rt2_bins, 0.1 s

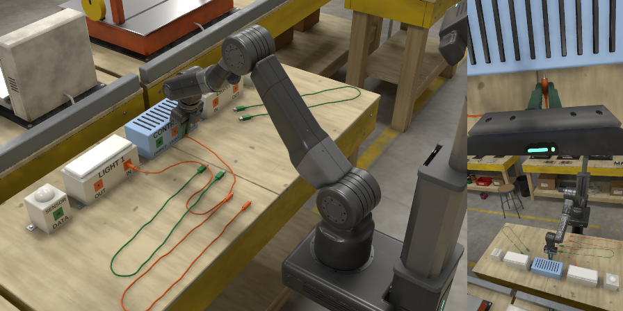R 721 -134 919, 26 0 -97, 1 -100 0, 11. Base. Camera -352 974 1987, 49 -63 -61, -80 -60 -2

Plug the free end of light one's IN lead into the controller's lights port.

0 131 128 128 128 128 128 254 128 128 128
